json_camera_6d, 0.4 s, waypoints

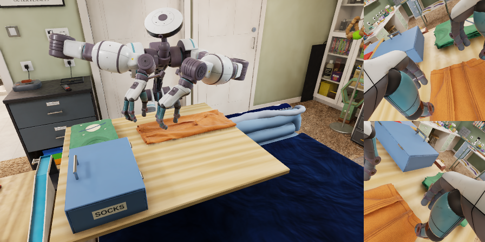R -208 -26 1076, 7 91 41, -61 36 -71, 46, tips 21 25 153, 30 91 155, 5 91 154. L -55 3 989, -2 86 50, 75 -32 58, 46, tips 21 -24 154, 30 -91 155, 6 -91 154. Base. Camera 1407, -2 -89 -46
{"right": {"position": [-0.208, -0.026, 1.076], "rotation": [0.792, 0.200, -0.576, -0.606, 0.365, -0.707], "gripper": 0.046, "thumb": [0.021, 0.025, 0.153], "index": [0.030, 0.091, 0.155], "middle": [0.005, 0.091, 0.154]}, "left": {"position": [-0.055, 0.003, 0.989], "rotation": [-0.658, -0.391, 0.643, 0.752, -0.320, 0.575], "gripper": 0.046, "thumb": [0.021, -0.024, 0.154], "index": [0.030, -0.091, 0.155], "middle": [0.006, -0.091, 0.154]}, "base": [0.000, 0.000, 0.000]}

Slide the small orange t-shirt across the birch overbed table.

{"right": {"position": [-0.203, -0.013, 1.092], "rotation": [0.630, 0.277, -0.725, -0.775, 0.274, -0.569], "gripper": 0.046, "thumb": [0.021, 0.025, 0.153], "index": [0.030, 0.090, 0.154], "middle": [0.005, 0.091, 0.154]}, "left": {"position": [-0.145, 0.044, 0.982], "rotation": [-0.289, -0.497, 0.818, 0.957, -0.134, 0.257], "gripper": 0.046, "thumb": [0.021, -0.024, 0.154], "index": [0.030, -0.091, 0.155], "middle": [0.006, -0.091, 0.154]}, "base": [0.000, 0.000, 0.000]}
